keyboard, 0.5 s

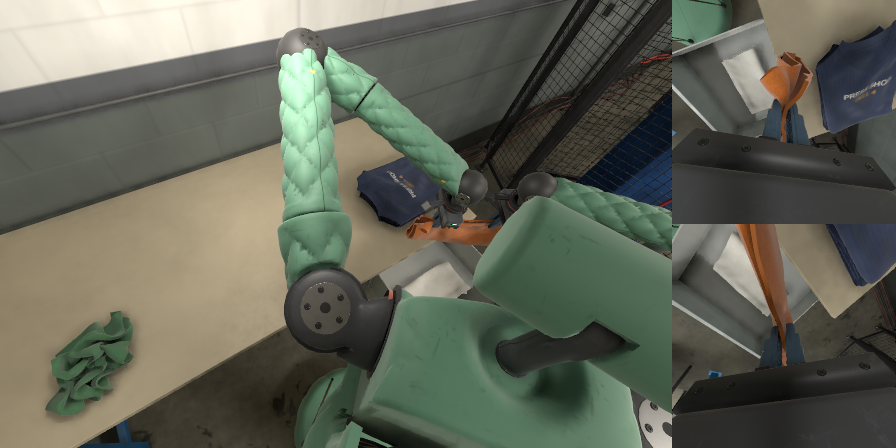R 569 758 557, -1 99 17, -3 -17 98, 7. L 382 759 550, -1 99 17, -3 -17 98, 9. Base. Camera 1828, 7 82 57, 100 -9 0

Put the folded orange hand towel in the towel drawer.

R> d12 f55 w19 q18 x1 L> d24 f54 s39 q18 x3
